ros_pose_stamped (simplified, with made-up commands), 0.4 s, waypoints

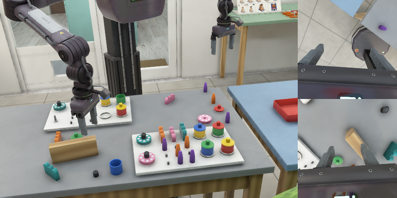R 404 -428 108, 0 0 -100, 59 -81 0, 61. L 282 349 174, 1 0 -100, 0 -100 0, 110. Base. Camera 1280 -733 686, -74 47 -47, 56 83 -5
right_pose: {position: {x: 0.4043, y: -0.4284, z: 0.1077}, orientation: {x: -0.950, y: -0.311, z: 0.002, w: 0.001}}
right_gripper: {position: 0.0613}
left_pose: {position: {x: 0.2823, y: 0.3488, z: 0.1738}, orientation: {x: 1.000, y: 0.000, z: 0.003, w: 0.001}}
left_gripper: {position: 0.1100}
base: {forward: 0.0000, left: 0.0000, turn_left: 0.000}

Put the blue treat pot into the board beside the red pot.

right_pose: {position: {x: 0.5421, y: -0.4148, z: 0.0869}, orientation: {x: -0.961, y: -0.276, z: -0.001, w: -0.001}}
left_pose: {position: {x: 0.2825, y: 0.3491, z: 0.1733}, orientation: {x: 1.000, y: 0.000, z: 0.003, w: 0.002}}
base: {forward: 0.0002, left: -0.0001, turn_left: 0.000}
